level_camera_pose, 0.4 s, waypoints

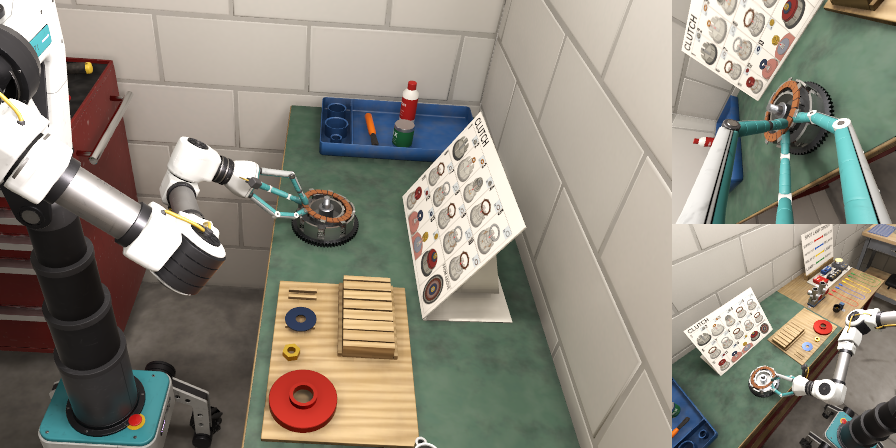R -13 897 1146, 84 51 20, -49 86 -11, 11, tips 0 1 195, 14 10 200, -14 11 200. Base. Camera 977, 4 64 77, 100 -7 0
R497724536584551520451586489011t500500500i500500500m500500500 B500500500

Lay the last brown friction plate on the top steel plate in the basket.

R497727537584551520450586488014t500512495i498490498m502490498
